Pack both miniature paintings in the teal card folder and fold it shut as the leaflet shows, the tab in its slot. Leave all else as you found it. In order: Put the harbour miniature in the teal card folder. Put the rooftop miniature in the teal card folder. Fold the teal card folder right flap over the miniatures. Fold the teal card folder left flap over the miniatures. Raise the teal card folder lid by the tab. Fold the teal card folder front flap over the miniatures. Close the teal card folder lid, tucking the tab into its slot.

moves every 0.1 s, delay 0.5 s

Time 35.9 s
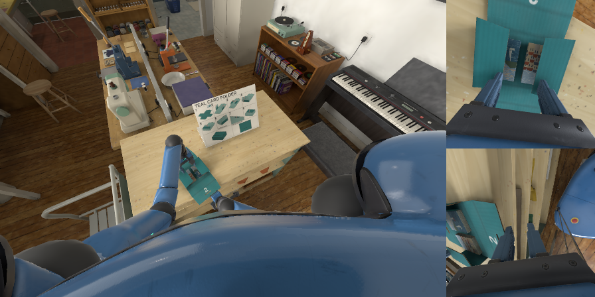C560 R487722296470587538555548432027e576649246 L449708335511598486423500436067e444649263

R482478522505500504500
R481483523505501504500
R481489523505500504500
R482494521505500504500
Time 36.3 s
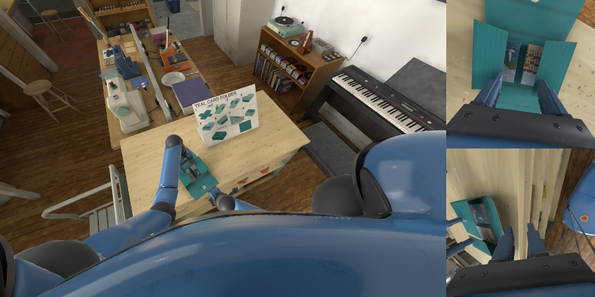C560 R484712299466584542553554434027e577649245 L448708335511598486423500436067e444649263

R486497517505500504500
R491499512504500503500
R496499506502500502500
hold
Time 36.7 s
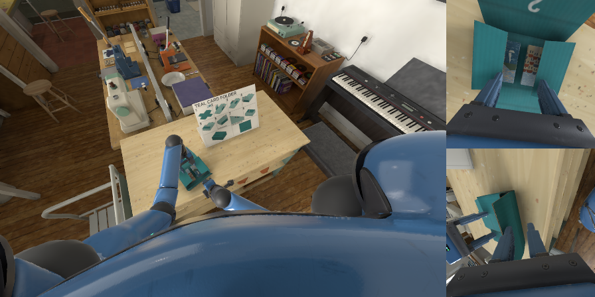C560 R475701310460578549549563439027e571651246 L449708335511598486423500436067e444649263

R500500500
hold
R499500501
R495501506501500501500
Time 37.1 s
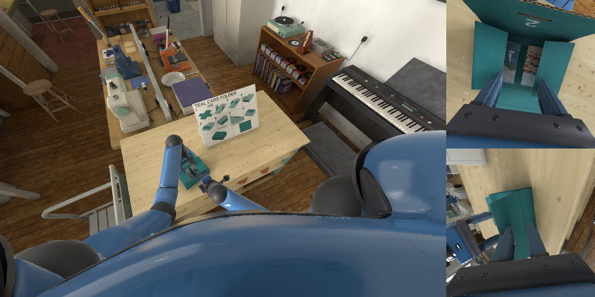C560 R470700317456573553546569443027e566652248 L449708335511598486423500436067e444649263

R491503510502500501500
R493507508
R496511504
R498513502
R500516500
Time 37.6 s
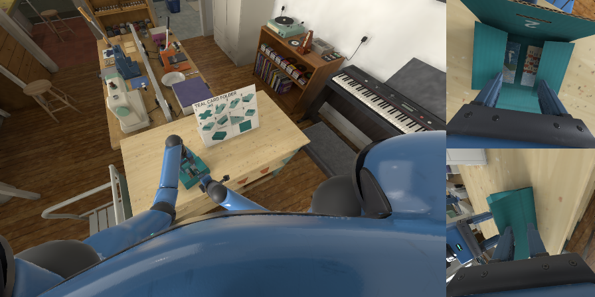C560 R470700317456572553545569444027e566652248 L449708335511598486423500436067e444649263

R499514502
R497513503
R497512503
R498510503
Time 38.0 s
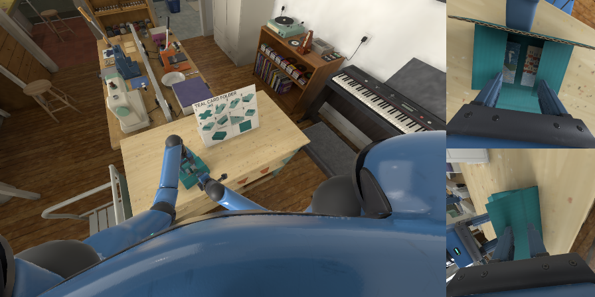C560 R467702320455570555544571445028e563653249 L449708335511598486423500436067e444649263

R498509503
R499508502
hold
R500503501
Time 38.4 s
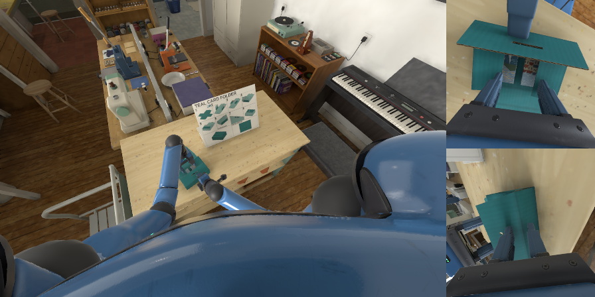C560 R466707321455570555544571445027e561653250 L448708335511598486423500436067e444649264

hold
hold
L495493507505509503484
L489486514510519505500
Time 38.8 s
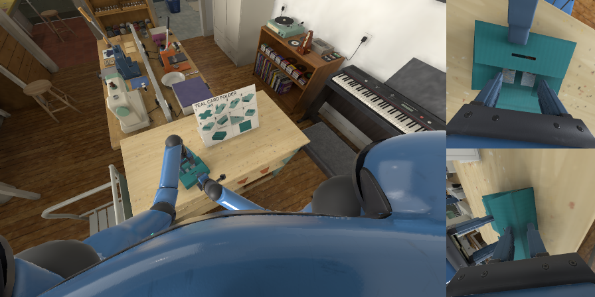C560 R465710322455570555544571445027e559653251 L449708335511598486423500436067e444649264

L486490518509525503500
L485499520505529499500
L484504522503532498500
L484504522503532498500
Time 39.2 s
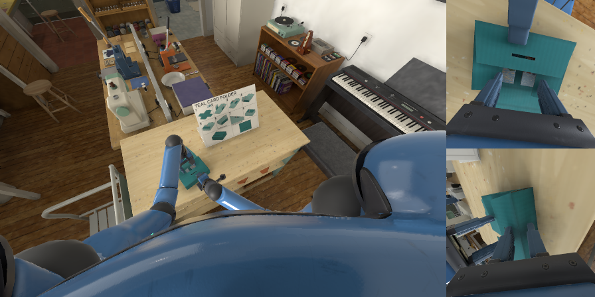C560 R465710323455570555544571445027e559653251 L449708335511598486423500436067e444649264

L484504522503532498500
L484505522504532498500
L484506521504532498500
L484508521503532498500
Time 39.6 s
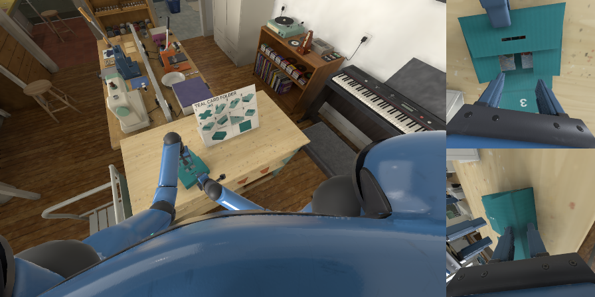C560 R465710323455570555544571445027e559653251 L443704343505600495405503468052e443648266

L482511524504532498500
L480514527506531498500
L480515525506527499500
L485513519504521499500
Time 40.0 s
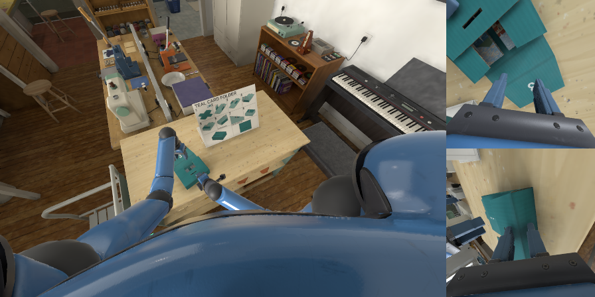C560 R465710323455570555544571445027e559653251 L437706351506600497401507511051e440644274

L492507511503512499500
hold
hold
L500500500
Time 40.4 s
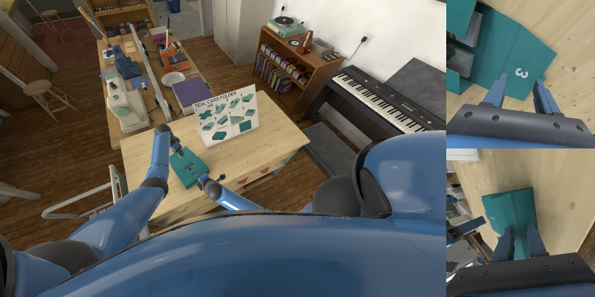C560 R465710323455570555544571445027e559653251 L428712363509600500422507562051e435637286

hold
L499501500499500501500
L500507500497501502500
L501513500496501502500
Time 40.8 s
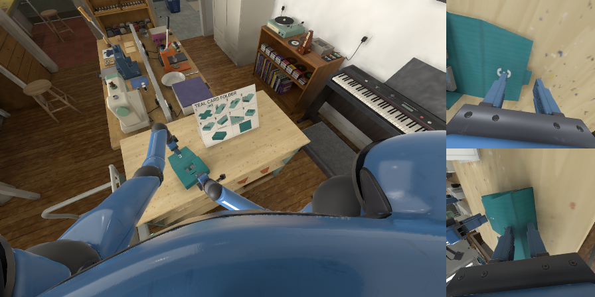C560 R465710322455570555544571445027e559653251 L424715368511599502436505577051e433631292

L501511498
L502506497
L503503496
L503501496
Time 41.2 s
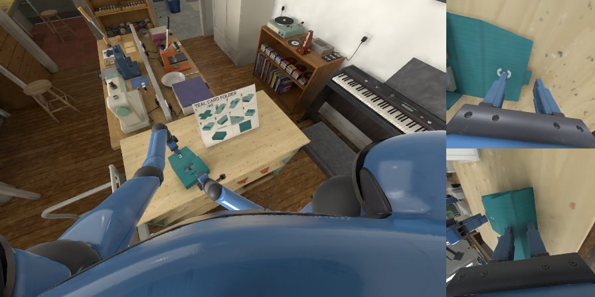C560 R465710323455570555544571445027e559653251 L424715368510599502436505577051e433631293

L503499496
L502496498
L502493498
L502490498
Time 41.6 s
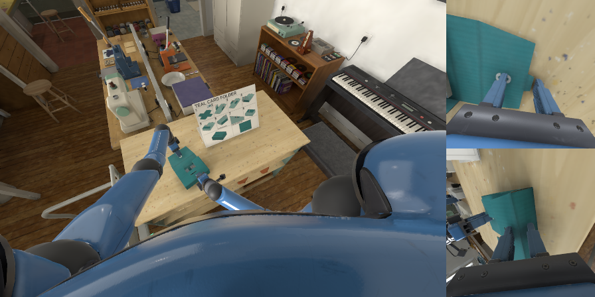C560 R465710322455570555544571445027e559653251 L424720367508600498437507577051e432627297

L502486497500500500500
L503482496500500501500
L505479494501500501500
L507476492501500501500
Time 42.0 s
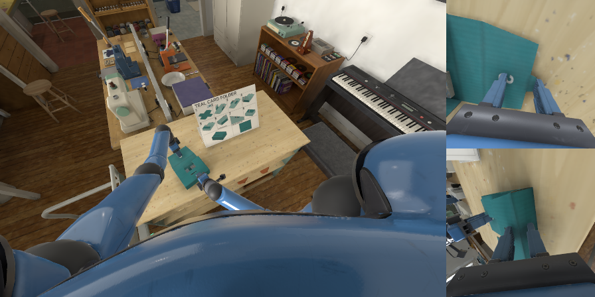C560 R465710322455570555544571445027e559653251 L425719366508600499437506577051e434630294

L509474489501500501500
L510475487501500501500
L512476485502500500500
L514478484502500499500
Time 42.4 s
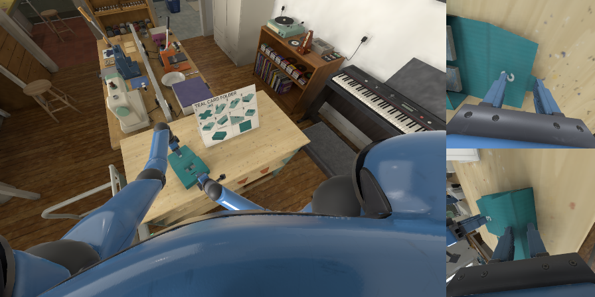C560 R465710323455570555544571445027e559653251 L425713366507600499437505577051e435634290

L515480482502500498500
L516482481503501497500
L516485480505501497500
L516487480507500497500
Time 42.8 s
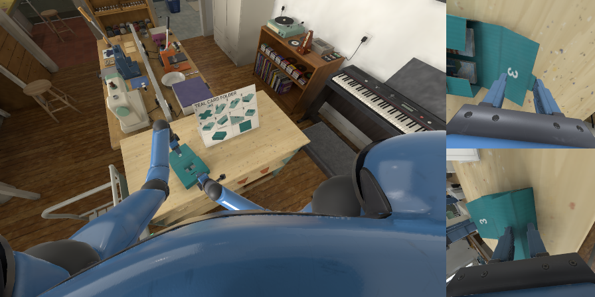C560 R465710323455570555544571445027e559653251 L429701362504600502436501577051e438640281

L515490481508500498500
L515492482508501498500
L512494486506501498500
L507494491504500499500
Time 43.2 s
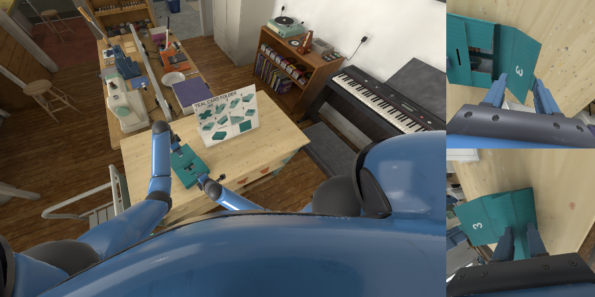C560 R465710323455570555544571445027e559653251 L435692354506600508437498577051e440645272

L503496496
hold
hold
L500500500500500500460
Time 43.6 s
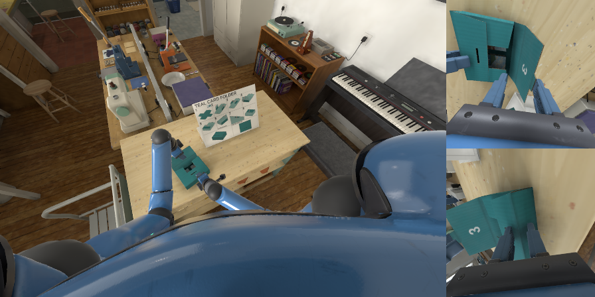C560 R465710323455570555544571445027e559653251 L440687347508598518437491577051e442651258

L500500500500500500460
L500500500500500500460
hold
L500500500500500500462
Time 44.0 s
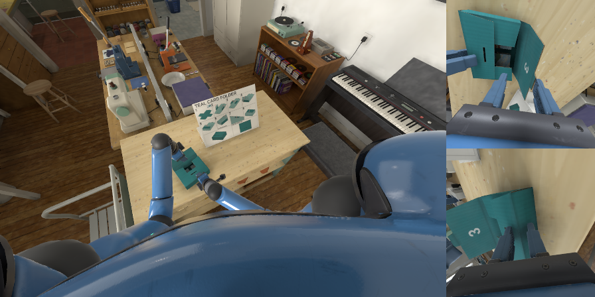C560 R465710323455570555544571445027e559653251 L443685344509597523437488577051e443652254

hold
hold
hold
hold
hold
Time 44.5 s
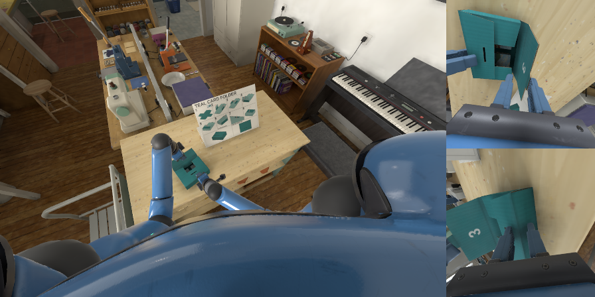C560 R465710323455570555544571445027e559653251 L443685344509597523437488577024e443652254

hold
hold
L498501503503500502500
L495502506506500505500
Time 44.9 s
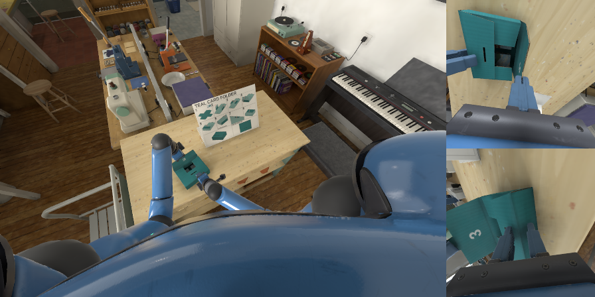C560 R465710323455570555544571445027e559653251 L443685343509597524437488577001e443652253

L492504510511500509500
L489506514516500513500
L486510518519500516500
L483513521520500517500
L483518521521500518500
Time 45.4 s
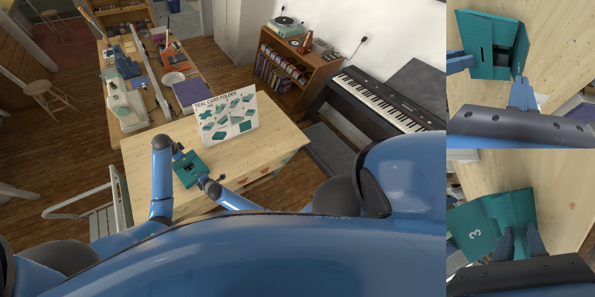C560 R465710323455570555544571445027e559653251 L443685344508596525437485576001e443652253

L483521520522500518500
L485522517520499517500
L487522514518499515500
L491519511514500512500
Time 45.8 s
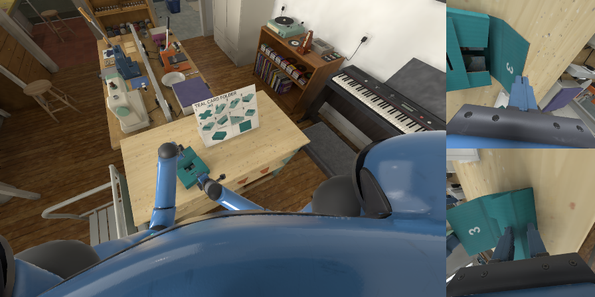C560 R465710323455570555544571445027e559653251 L437687352488586550444452568001e444653245

L496515507510501509513
L499509503505501505500
hold
hold
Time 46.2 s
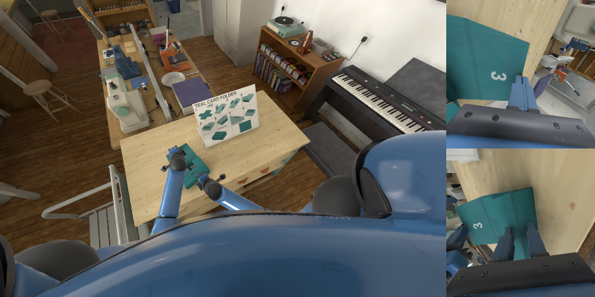C560 R465710323455570555544571445027e559653251 L429695360467559574461420546001e444654237

L500500500500500500500
hold
hold
L498490502494499495540
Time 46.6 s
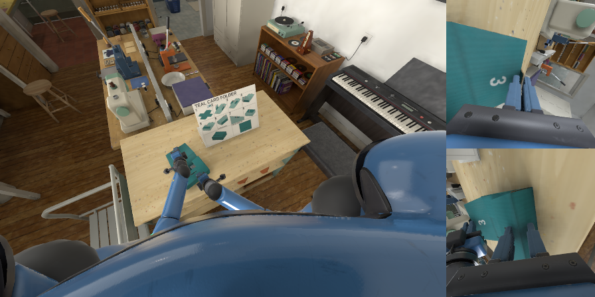C560 R465710323455570555544571445027e559653251 L428701363462544581471411535014e445654238

L497479504488499491540
L497475509484499488540
L494476516480499484540
L492483520477500482533
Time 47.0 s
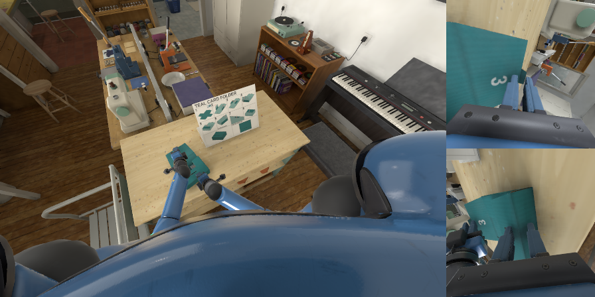C560 R465710323455570555544571445027e559653251 L428701363462544581472411535014e445654238

L489495520475500481500
L487505518475499481500
L487512516475499481500
L490518512476500482500
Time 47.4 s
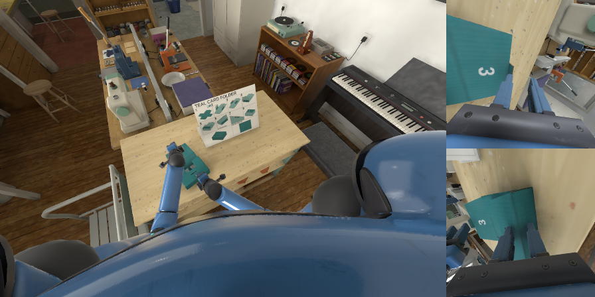C560 R465710323455570555544571445027e559653251 L426693365467560573461421547031e444653242

L494522508480500485500
L497519503486499490500
L498509500493499496500
hold
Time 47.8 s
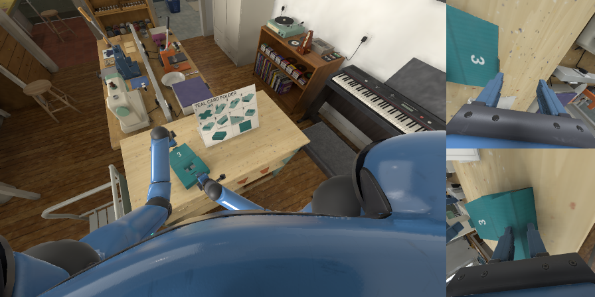C560 R465710323455570555544571445027e559653251 L422690373488589545443457570064e440647268

hold
hold
L501513498
L503522496
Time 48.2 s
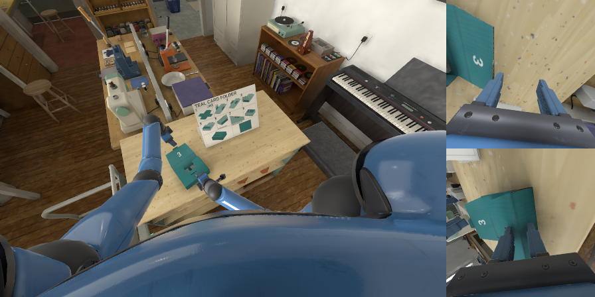C560 R465710322455570555544571445027e559653251 L419699376510598515436495577064e432633289

L507509492
L510491488
L513481484500500499500
L517479479498500498500
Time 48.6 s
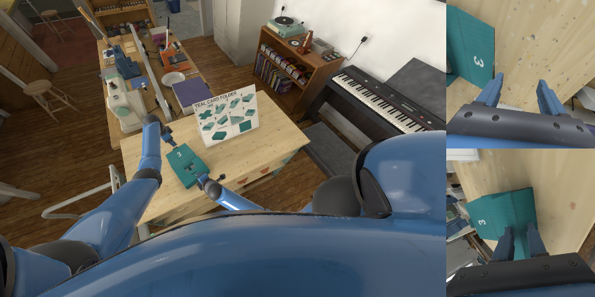C560 R465710323455570555544571445027e559653251 L419700377510598515436495577064e431633291

L520481475497500498500
L523484472
L525486471498500499500
L525490469497500498500
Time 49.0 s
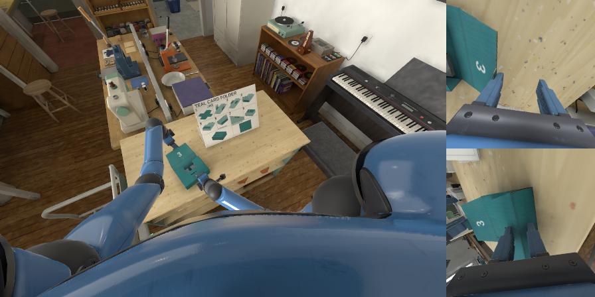C560 R465710322455570555544571445027e559653251 L421702373509598515436494577063e433636287

L524497470497500497500
L523503472496500497500
L521508475496500497500
L519513478496500497500
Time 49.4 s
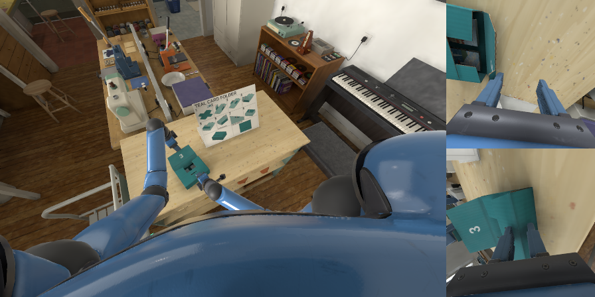C560 R465710323455570555544571445027e559653251 L430693363512598513436497577064e437642277

L516516481496500497500
L512518485496500497500
L509519489496500497500
L507519492497500497500
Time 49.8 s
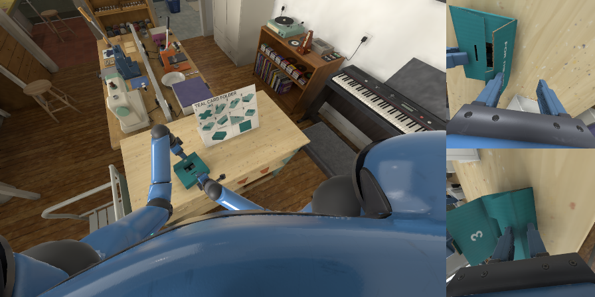C560 R465710323455570555544571445027e559653251 L441691349515598508436503577064e441647267

L504516495497500497500
L501511499
L498507502498500499500
L497504503
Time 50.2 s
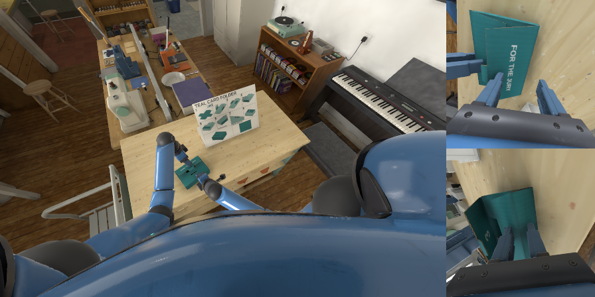C560 R465710323455570555544571445027e559653251 L448699341520598503436511576064e442650261

L497502504499500499500
L497502504
hold
hold
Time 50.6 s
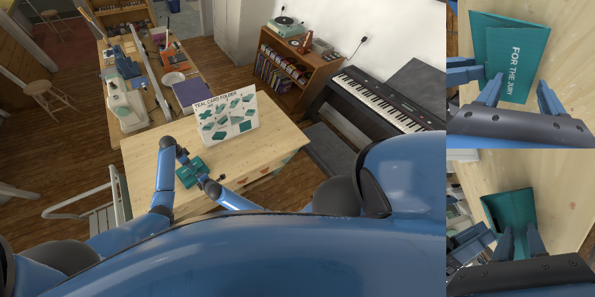C560 R465710323455570555544571445027e559653251 L449704340523597499437516576064e442650260

hold
L498502502
L497504503
L498504503
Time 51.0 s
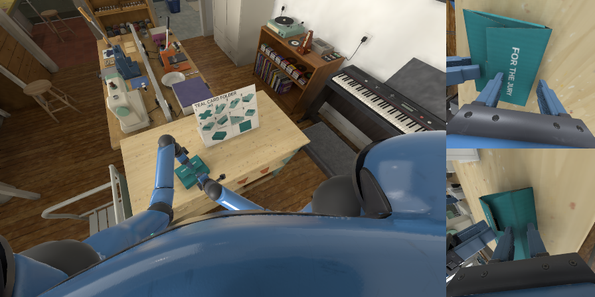C560 R465710323455570555544571445027e559653251 L448706341524597497437518575064e441649263

hold
L501502500
L502502498
L503501497
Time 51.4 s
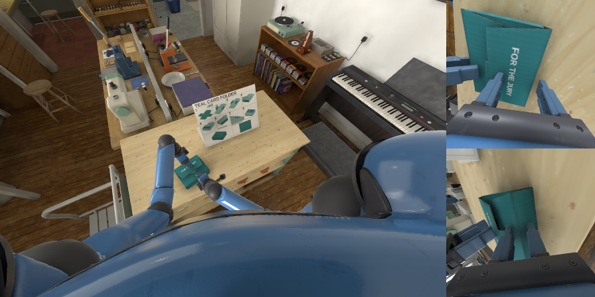C560 R465710323455570555544571445027e559653251 L448706342524597497437518576064e441649264

L504500495
L505500494
L505501493
L504502495
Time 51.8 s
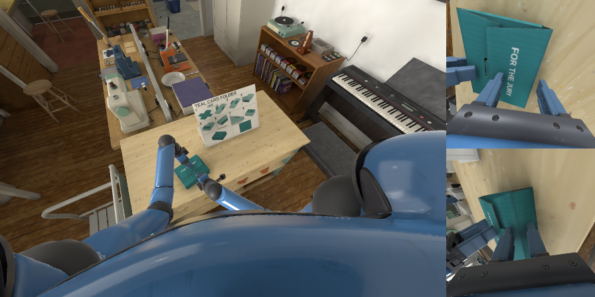C560 R465710323455570555544571445027e559653251 L448707342524597497437518576064e441649264

L503501497
L502502498
L501503499
L501504499
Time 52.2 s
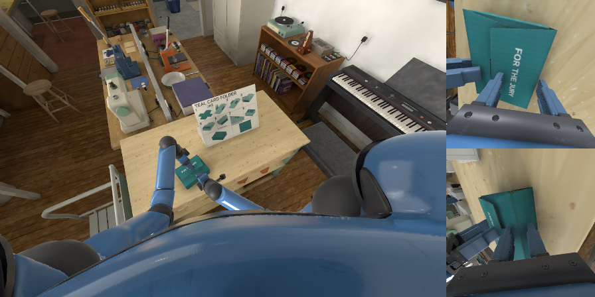C560 R465710323455571555544571445027e559653251 L449707340524597497437518576064e442649262

L501504499500500500500
R500502500
hold
hold
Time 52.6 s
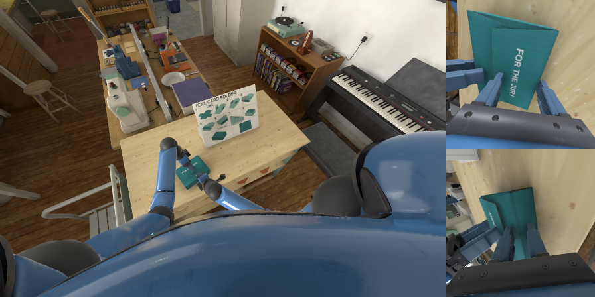C560 R465710323455571555544571445027e559653251 L450707338524597498437517576064e442650260

R508491493499500500540 L495487503505493502516
R518480489498500499540 L487473507510485504500
R529474495494503497540 L471472509510485504500
R538474504488506496540 L456478508508488504500
R540476511485507495539 L448482509507489504500
R538479515485507494500 L448486509506490503500
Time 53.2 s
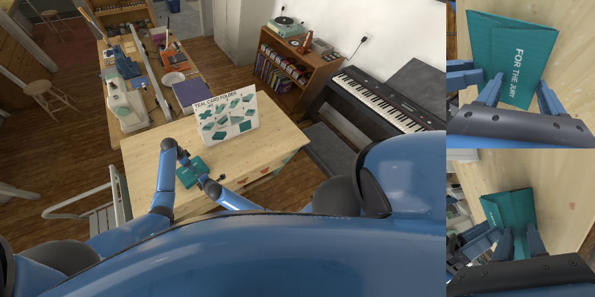C560 R465710323455570555544571445027e559653251 L450708338524597498437517576064e442650260

R531483514488505495500 L457489508505492502500
R523488511491504496500 L469492505504494502500
R513494506 L484495502
L496498500501499501500
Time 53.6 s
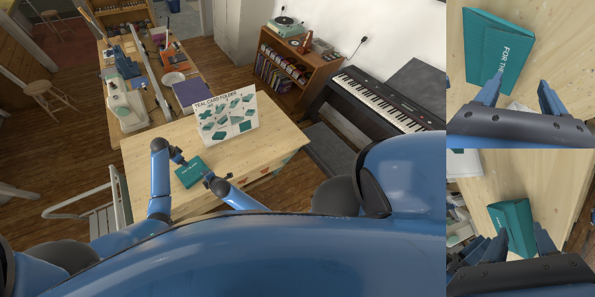C560 R477700321460577549544563436055e565652245 L438697342517597515422503563075e441651255

hold
hold
hold
hold
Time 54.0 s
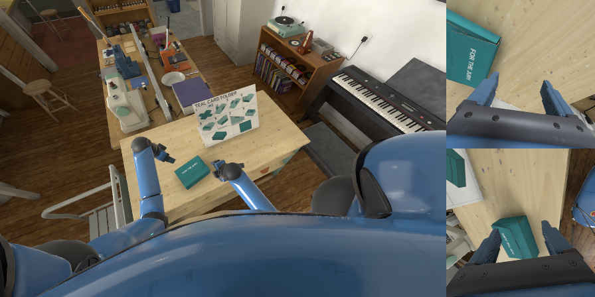C560 R492693326469588537542547423080e561652243 L420692344511596525415496552080e438651255

hold
R500499500
hold
hold
